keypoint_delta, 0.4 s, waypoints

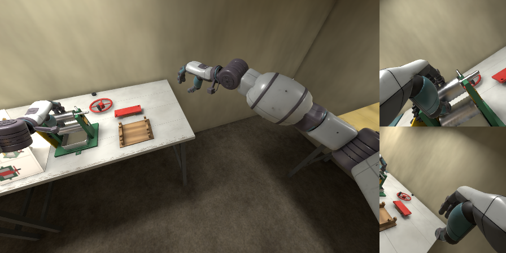R -16 398 629, -40 85 36, -61 -53 58, 38, tips 21 29 153, 33 88 155, 9 87 154. L -606 493 500, -18 85 49, 27 52 -81, 42, tips 23 -26 154, 33 -89 154, 8 -88 154. Base. Head 0 48. Camera 659, 0 74 67, 100 0 0

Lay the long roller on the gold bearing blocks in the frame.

R501499499503502497498497502t500500500 L500511497498491515506506490t503458486i498519495m499517494 B500500500
